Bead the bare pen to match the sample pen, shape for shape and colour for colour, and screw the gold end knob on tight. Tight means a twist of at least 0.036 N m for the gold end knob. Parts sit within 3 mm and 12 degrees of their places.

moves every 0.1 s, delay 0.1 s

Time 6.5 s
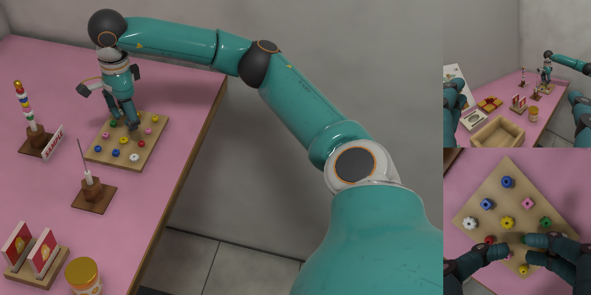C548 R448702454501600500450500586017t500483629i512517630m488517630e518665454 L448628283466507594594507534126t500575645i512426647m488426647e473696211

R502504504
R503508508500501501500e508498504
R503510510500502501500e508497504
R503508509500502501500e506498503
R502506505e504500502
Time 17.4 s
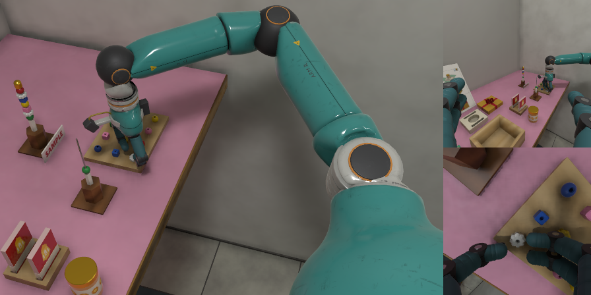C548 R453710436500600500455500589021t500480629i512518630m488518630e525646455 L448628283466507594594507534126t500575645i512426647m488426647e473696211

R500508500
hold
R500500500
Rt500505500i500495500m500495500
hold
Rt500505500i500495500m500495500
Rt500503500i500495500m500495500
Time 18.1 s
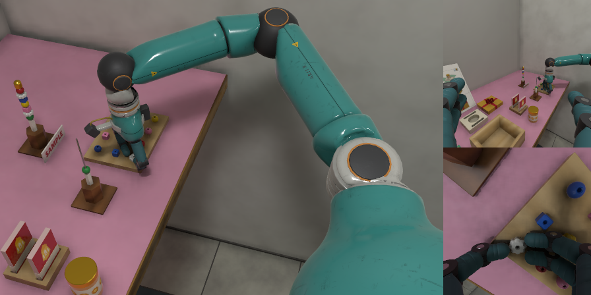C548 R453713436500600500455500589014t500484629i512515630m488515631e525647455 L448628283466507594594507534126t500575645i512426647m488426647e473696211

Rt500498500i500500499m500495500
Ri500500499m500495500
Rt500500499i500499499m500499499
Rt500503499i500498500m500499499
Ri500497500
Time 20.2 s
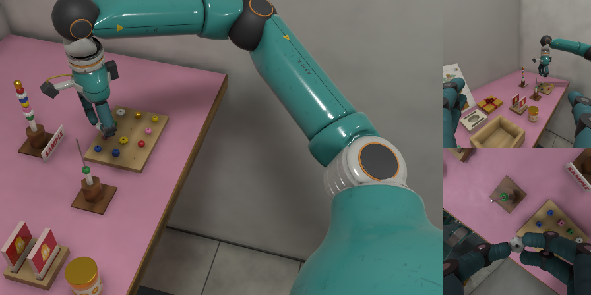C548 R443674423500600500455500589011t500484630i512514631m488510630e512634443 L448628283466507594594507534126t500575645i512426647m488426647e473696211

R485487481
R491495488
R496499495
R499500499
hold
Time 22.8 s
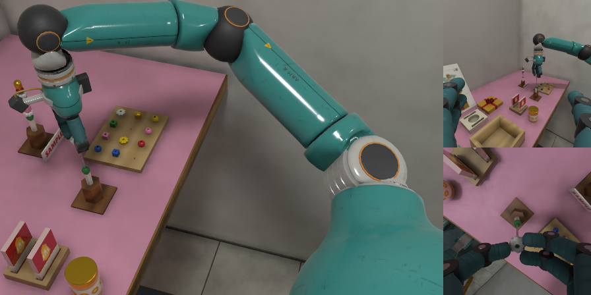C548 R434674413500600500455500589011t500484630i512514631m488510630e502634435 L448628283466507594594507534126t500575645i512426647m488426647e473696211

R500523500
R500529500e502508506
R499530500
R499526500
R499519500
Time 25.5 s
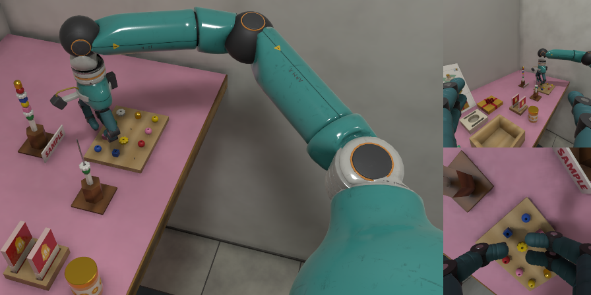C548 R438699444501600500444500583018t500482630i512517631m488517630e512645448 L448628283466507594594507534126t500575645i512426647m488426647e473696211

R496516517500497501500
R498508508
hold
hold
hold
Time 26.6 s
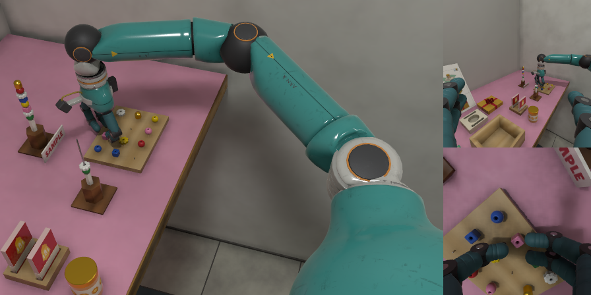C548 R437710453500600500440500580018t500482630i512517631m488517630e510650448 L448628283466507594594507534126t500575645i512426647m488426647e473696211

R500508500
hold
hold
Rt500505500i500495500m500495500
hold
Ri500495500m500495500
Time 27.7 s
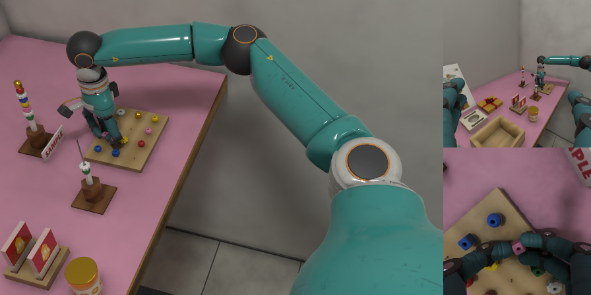C548 R437713453500600500440500580006t500487630i512511631m488508630e510652448 L448628283466507594594507534126t500575645i512426647m488426647e473696211

Rt500505498i500496499m500500499
Rt500504499i500497499m500501499
R500498500
R500494500
R500488500
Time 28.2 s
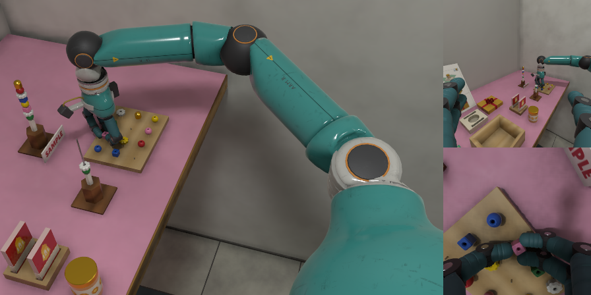C548 R437713453500600500440500580005t500487629i512511631m488507630e510652448 L448628283466507594594507534126t500575645i512426647m488426647e473696211

R500482500
R500474495
R500466486501500500500
R500462477
R499462470
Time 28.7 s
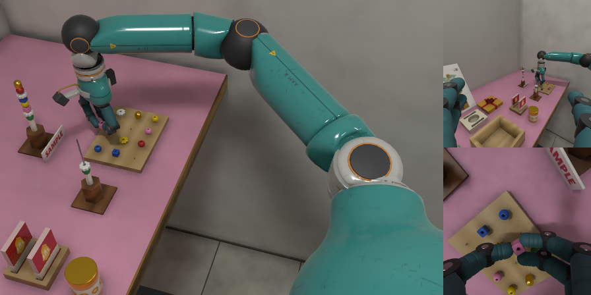C548 R436701450500600500440500580005t500487629i512511631m488507630e511647447 L448628283466507594594507534126t500575645i512426647m488426647e473696211

R499463466
R500463466e493479488
R500463466e493480487
R499463466i500496498e491482485
R499468466500500499500
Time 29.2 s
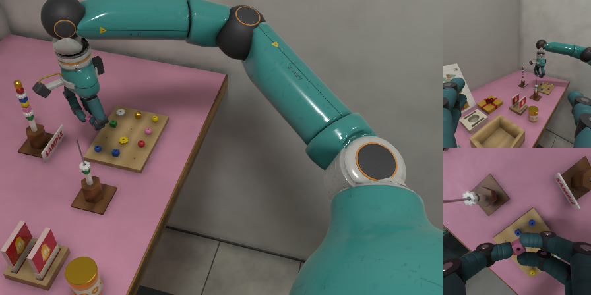C548 R436683435500600500440499580005t500487629i512511631m488507630e508638442 L448628283466507594594507534126t500575645i512426647m488426647e473696211

R499475466
R499483469
R500491477
R500496486500500500500
hold
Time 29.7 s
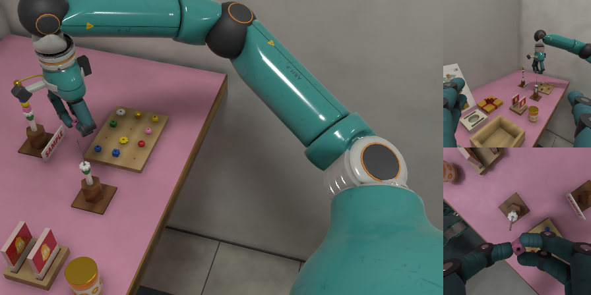C548 R435669417500600500440500580005t500487629i512511631m488507630e503632435 L448628283466507594594507534126t500575645i512426647m488426647e473696211

hold
hold
hold
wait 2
R501500501i500495498
Rt500503499m500499500
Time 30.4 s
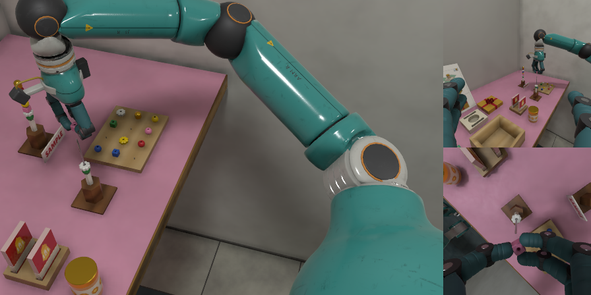C548 R435668415500600500440500580005t500487629i512511631m488507630e503631434 L448628283466507594594507534126t500575645i512426647m488426647e473696211

R500500500
Ri500495497
hold
R500502499
R499504499
R499505498
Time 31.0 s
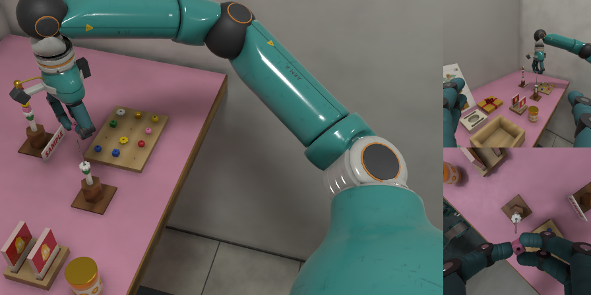C548 R435669415500600500440500580005t500487630i512511631m488507630e503632435 L448628283466507594594507534126t500575645i512426647m488426647e473696211

R499505498
R499504498
R499504498
R499505498
R499505499
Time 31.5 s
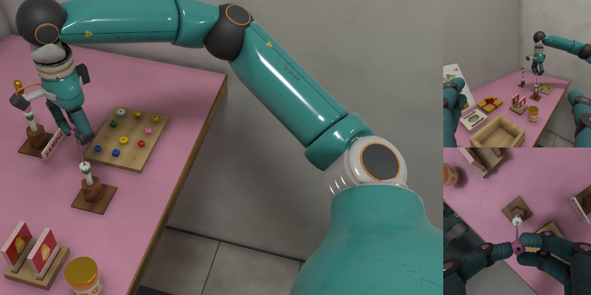C548 R435671414500600500440500580005t500487630i512511631m488507630e503633435 L448628283466507594594507534126t500575645i512426647m488426647e473696211

R499504500
R500504500
R500505500
R500505500
hold
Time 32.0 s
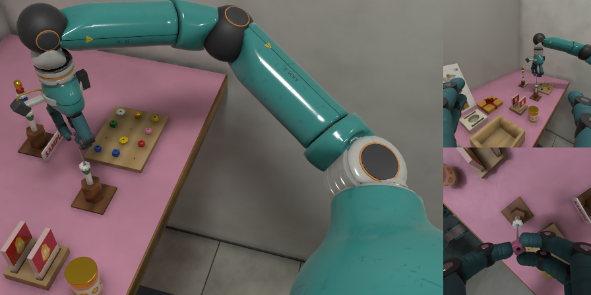C548 R434674413500600500440500580005t500487630i512511631m488507630e502634435 L448628283466507594594507534126t500575645i512426647m488426647e473696211

hold
hold
R500505500500499500500
R500512500500498500500
R500521500500495500500
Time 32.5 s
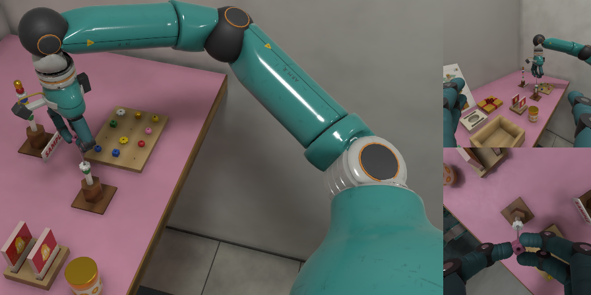C548 R434675413500600500440500580005t500487630i512511631m488507630e503634436 L448628283466507594594507534126t500575645i512426647m488426647e473696211

R500526500500492500500
R500526501500492500500
R500522501500493500500
R500516500500495500500
R500509500t500502499i500496497
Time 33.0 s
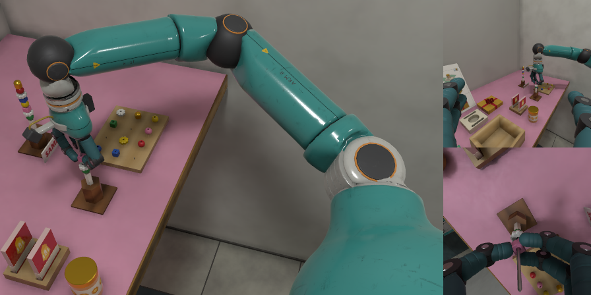C548 R435688413500600501430500571004t500487630i512511631m488507630e503640439 L448628283466507594594507534126t500575645i512426647m488426647e473696211

R500504500t500501500i500499499
Rt500499500i500501500m500501500
Rt500498500i500502500m500503500
Rt500496500i500503500m500504500
Rt500495500i500505500m500505500
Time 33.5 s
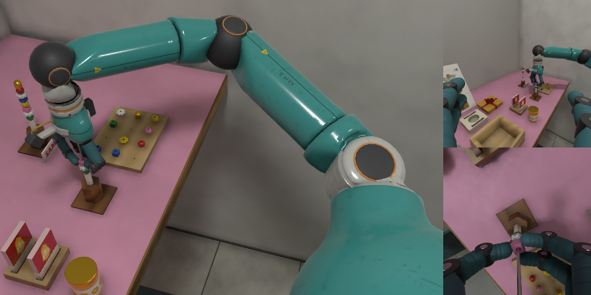C548 R435690413500600501429500571007t500486630i512512631m488508630e503641439 L448628283466507594594507534126t500575645i512426647m488426647e473696211

Rt500497500m500507501
hold
hold
Rm500502500
Ri500500499
hold
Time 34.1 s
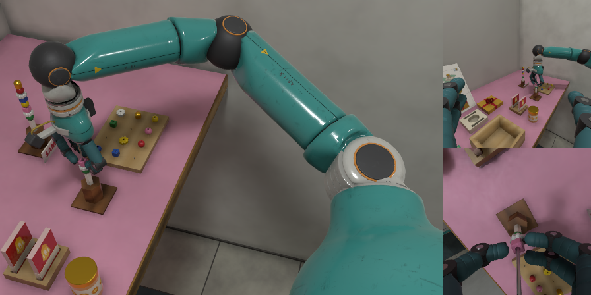C548 R435690413500600501429500571018t500482630i512516630m488516630e503641439 L448628283466507594594507534126t500575645i512426647m488426647e473696211

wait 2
R502494502t500499499i500502500m500502500
R505490506
R513491516t500499500i500501500e517493511
R521497526
R523501536499501500500
R522505542499503500500
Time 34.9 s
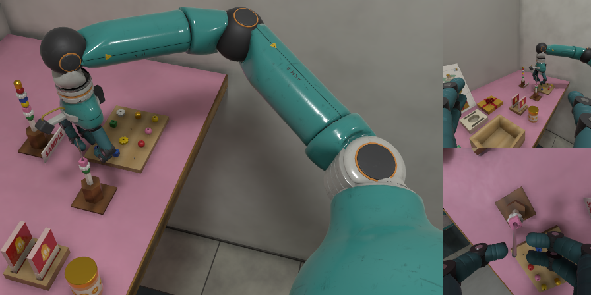C548 R440687420500600501429499571020t500481629i512518630m488518631e509639443 L448628283466507594594507534126t500575645i512426647m488426647e473696211

R522506545500503500500
R521507544500503500500
R520510543500503500500
R520513543500504500500t500501500
R519519541500507500500t500503499i500498500m500498500e523503510
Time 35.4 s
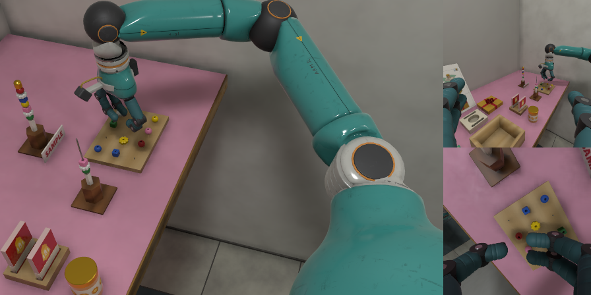C548 R452691443500600500433500574020t500481630i512518630m488518631e524642453 L448628283466507594594507534126t500575645i512426647m488426647e473696211

R518524538500509500500t500501500i500500501m500499500
R515526532500509500500t500502499i500499499m500499499
R512526526500509500500t500500501i500499500m500499500
R508521519500507500500
R506514512500505500500t500499500
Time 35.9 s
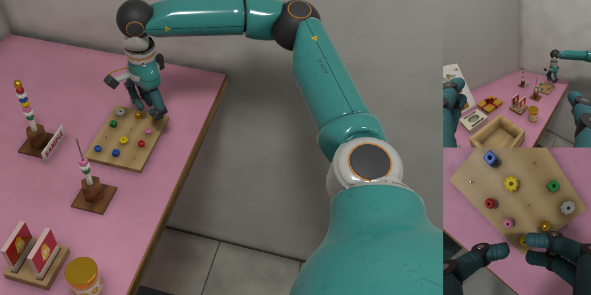C548 R461703462500600500445500583017t500483629i512517630m488517630e535646458 L448628283466507594594507534126t500575645i512426647m488426647e473696211

R503507506
hold
hold
hold
hold
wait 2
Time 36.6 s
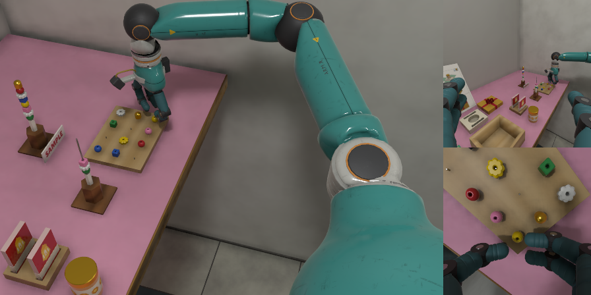C548 R463707465500600500449500586017t500482629i512516631m488516630e536647459 L448628283466507594594507534126t500575645i512426647m488426647e473696211

R500499499
hold
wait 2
R500507500
R500514500
R500516500
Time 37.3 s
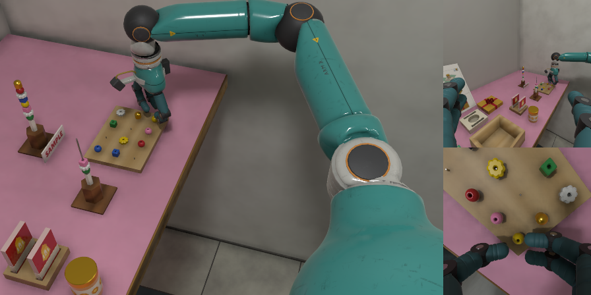C548 R463708465500600500448500586017t500482629i512516631m488516630e536647459 L448628283466507594594507534126t500575645i512426647m488426647e473696211

R500514500
R500508500
hold
hold
R500500500t500504500i500496500m500496500
Rt500505500i500495500m500495500
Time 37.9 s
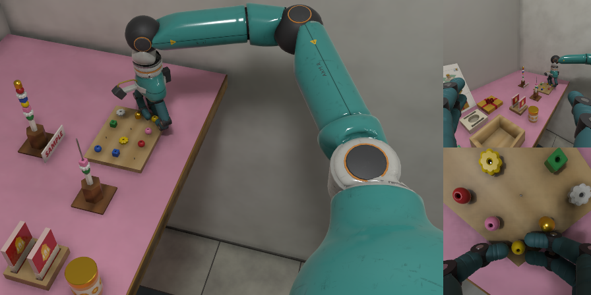C548 R463713465500600500448500586017t500482629i512516631m488516630e536649459 L448628283466507594594507534126t500575645i512426647m488426647e473696211

Ri500495500m500495500
Rt500504500i500495500m500495500
Rt500503500i500495500m500495500
Rt500498500i500495500m500501500
Rt500500499i500499499m500499499
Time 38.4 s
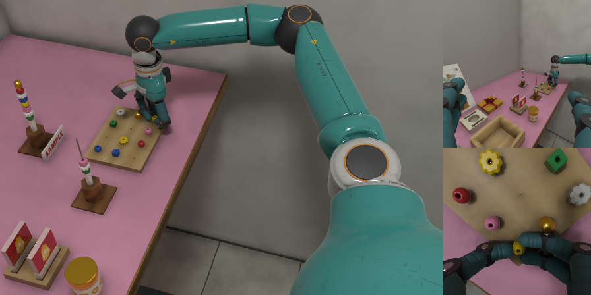C548 R463713465500600500448500586006t500487630i512510631m488510631e536649459 L448628283466507594594507534126t500575645i512426647m488426647e473696211

Rt500503498i500499498m500498498
Rt500503498m500498499
Rt500502499
Ri500498499
hold
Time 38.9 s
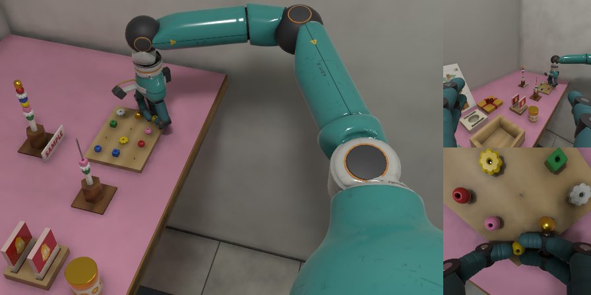C548 R463713465500600500448500586006t500487629i512510630m488510630e536649459 L448628283466507594594507534126t500575645i512426647m488426647e473696211

Rm500498499
R500496500t500502499
R500491500
R500483500
R499477497
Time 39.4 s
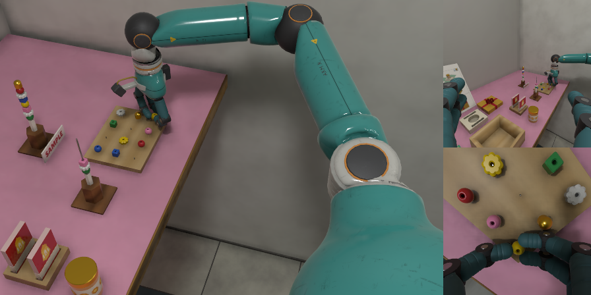C548 R463711465500600500448500586006t500487629i512509630m488510630e536648459 L448628283466507594594507534126t500575645i512426647m488426647e473696211

R494471487
R487468476
R483468467501500499500m500498499e480488491
R481470463
R480471461t500503499
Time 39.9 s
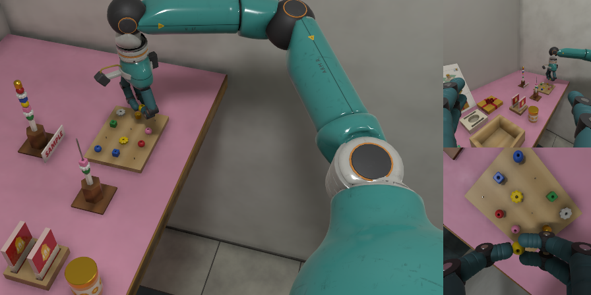C548 R458696456500600500448500586006t500487629i512509630m488510630e531644457 L448628283466507594594507534126t500575645i512426647m488426647e473696211

R480472462
R479471462
R480471461m500497499
R480472461i500497499e475485479
R480473461
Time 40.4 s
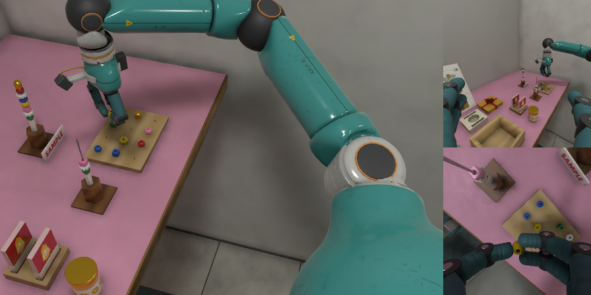C548 R445679433500600500449500586005t500487629i512509630m488509630e517638449 L448628283466507594594507534126t500575645i512426647m488426647e473696211

R481476463
R482482466
R486489474
R490494482
R495498491
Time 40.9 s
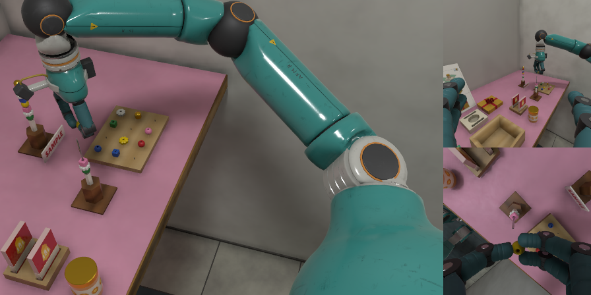C548 R437669417500600500449500586005t500487629i512509630m488509630e504632436 L448628283466507594594507534126t500575645i512426647m488426647e473696211

hold
R500500500
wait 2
R499502500
R499505499
R499506498
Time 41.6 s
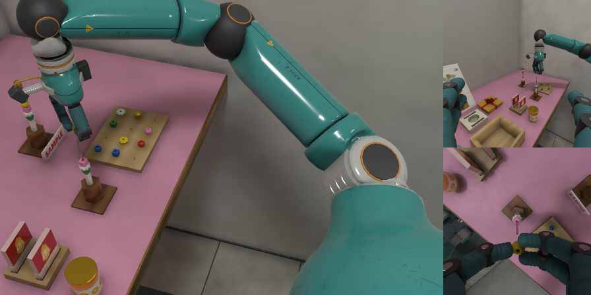C548 R435669414500600500449500586005t500487629i512509630m488509630e503632435 L448628283466507594594507534126t500575645i512426647m488426647e473696211

R499505498
R498505499
R498505499
R499505499
R500506499
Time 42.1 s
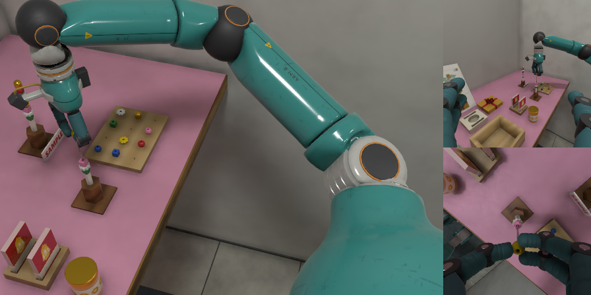C548 R434672413500600500449500586005t500487629i512509630m488509630e502633435 L448628283466507594594507534126t500575645i512426647m488426647e473696211

R500506500
R500505500
R500503500t500503498i500498500
hold
hold
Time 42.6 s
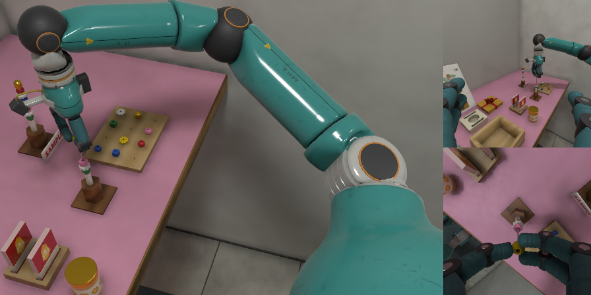C548 R434674413500600500449500586005t500487629i512509631m488509630e502634435 L448628283466507594594507534126t500575645i512426647m488426647e473696211

R500504500
R500510500
R500517500
R500521500
R500521500
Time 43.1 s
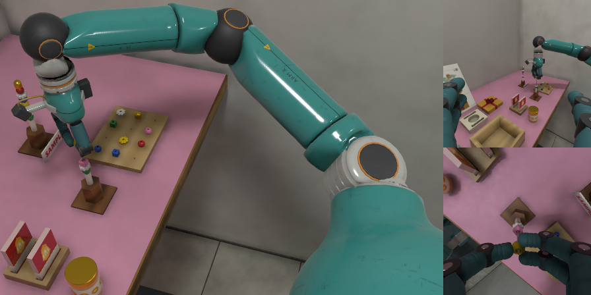C548 R434677413500600500449500586005t500487629i512509631m488509630e502636437 L448628283466507594594507534126t500575645i512426647m488426647e473696211

R500517500
R500512500
R500506500t500502499i500498499m500498499
R500503500t500501500i500499500m500499500
Rt500499500i500501500m500501500
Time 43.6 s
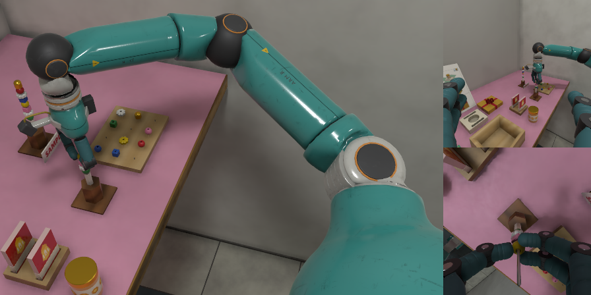C548 R434686413500600500449500586005t500487629i512509631m488509630e503640438 L448628283466507594594507534126t500575645i512426647m488426647e473696211

Rt500498500i500502500m500502500
Rt500497500i500504500m500504500
Rt500496500i500505500m500505500
Ri500506500m500505500
Ri500504499
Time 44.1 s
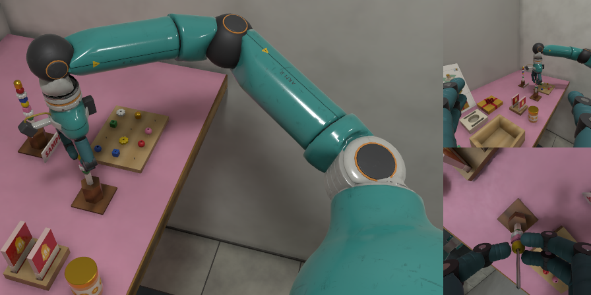C548 R434687413500600500449500586012t500484630i512513631m488513630e503640438 L448628283466507594594507534126t500575645i512426647m488426647e473696211

Rm500502500
hold
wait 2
R502495502t500499500i500501500m500502500
R506490505e507493503
R514492513e515493510
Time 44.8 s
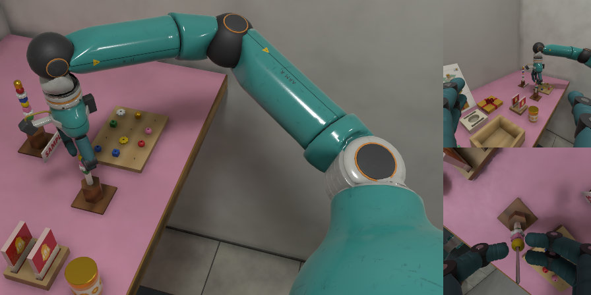C548 R435686413500600500449500586018t500482629i512517630m488517631e503640439 L448628283466507594594507534126t500575645i512426647m488426647e473696211

R520499522
R517508534
R509516541t500501500
R504525539i500499500m500499500
R502533532
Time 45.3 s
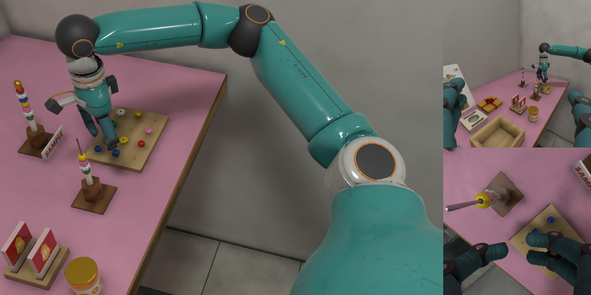C548 R442689429500600500449500586019t500482629i512518631m488518631e513640446 L448628283466507594594507534126t500575645i512426647m488426647e473696211

R502536523
R501534516
R500526510
R500518507500501501500
R501509503e501499501
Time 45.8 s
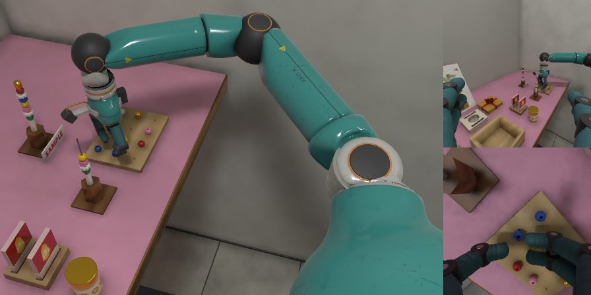C548 R443705440500600500449500586018t500482629i512517630m488517631e516647451 L448628283466507594594507534126t500575645i512426647m488426647e473696211

R500503501500500500500
R500499500
hold
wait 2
R500506500
R500513499
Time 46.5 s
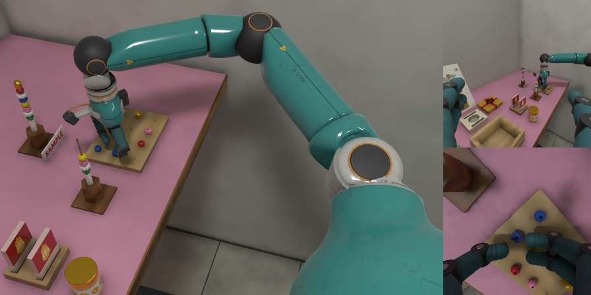C548 R443707440500600500449500586018t500482629i512517630m488517631e516647451 L448628283466507594594507534126t500575645i512426647m488426647e473696211

R500516499
R500513500
R500508500
hold
hold
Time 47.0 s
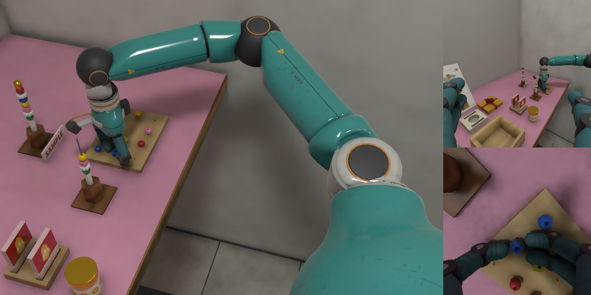C548 R443713440500600500449500586018t500482629i512517630m488517631e516650451 L448628283466507594594507534126t500575645i512426647m488426647e473696211

Rt500504500i500496500m500496500
Ri500495500m500495500
Rt500504500i500495500m500495500
Rt500501500i500495500m500495500
Rt500498500i500495500m500495500
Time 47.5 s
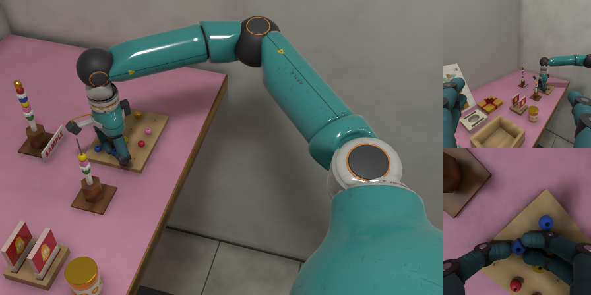C548 R443713440500600500449500586011t500485629i512513631m488514631e516650451 L448628283466507594594507534126t500575645i512426647m488426647e473696211

Ri500499500m500495500
Ri500501500m500495500
Rt500501500i500499500m500500499
Rt500504499i500497499m500499499
Ri500496498
